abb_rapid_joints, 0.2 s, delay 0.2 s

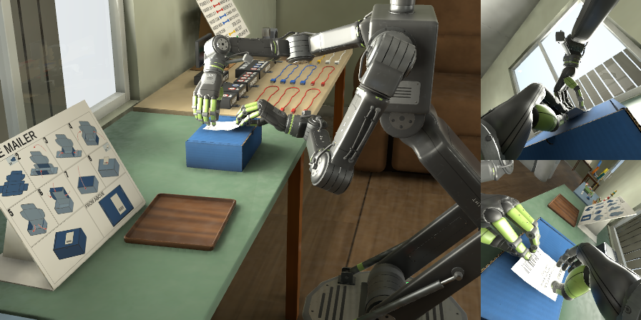R joints 69 18 -64 67 91 -73 -47, 547 -14 105, 0 -1 -100, 3 100 -1, 30, tips 15 25 124, 21 69 125, 4 69 125, -12 70 121, -27 72 109. L joints 22 12 -75 103 -77 -81 92, 462 -12 106, 91 2 -41, -40 -12 -91, 0, tips 16 -40 124, 22 -50 126, 4 -54 124, -13 -54 122, -27 -49 109. Torso joints 357. Base. Camera 54 1815 727, 20 -91 -37, -98 -22 -1
T_ROB_R: MoveAbsJ [69.5,18.1,-64.3,67.2,90.7,-73.2,-47.3], vmax, fine, tool0;
T_ROB_R: g_MoveTo 29.9;
T_ROB_R: Set_thumb [14.8,24.5,124.2];
T_ROB_R: Set_index [21.4,69.5,125.2];
T_ROB_R: Set_middle [4.0,69.4,125.2];
T_ROB_R: Set_ring [-12.5,69.8,121.4];
T_ROB_R: Set_little [-27.2,72.1,109.5];
T_ROB_L: MoveAbsJ [22.3,12.5,-75.0,102.7,-77.3,-80.9,91.8], vmax, fine, tool0;
T_ROB_L: g_MoveTo 0.0;
T_ROB_L: Set_thumb [15.6,-40.0,124.4];
T_ROB_L: Set_index [21.8,-50.0,125.5];
T_ROB_L: Set_middle [4.1,-53.8,124.3];
T_ROB_L: Set_ring [-12.8,-53.7,121.5];
T_ROB_L: Set_little [-27.3,-49.5,109.2];
Set_torso [356.7];
Set_base [0.0,0.0,0.0];

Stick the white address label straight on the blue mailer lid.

T_ROB_R: MoveAbsJ [67.1,17.3,-64.4,63.8,90.0,-71.6,-51.1], vmax, fine, tool0;
T_ROB_R: Set_thumb [15.0,24.5,124.2];
T_ROB_R: Set_middle [4.0,68.7,125.2];
T_ROB_R: Set_little [-27.2,71.9,109.5];
T_ROB_L: MoveAbsJ [22.4,12.4,-74.8,102.5,-77.0,-80.7,91.9], vmax, fine, tool0;
T_ROB_L: Set_thumb [18.7,-49.9,120.4];
T_ROB_L: Set_index [20.8,-43.8,123.7];
T_ROB_L: Set_middle [4.2,-52.0,123.4];
T_ROB_L: Set_ring [-12.7,-53.1,120.9];
T_ROB_L: Set_little [-27.3,-49.4,109.3];
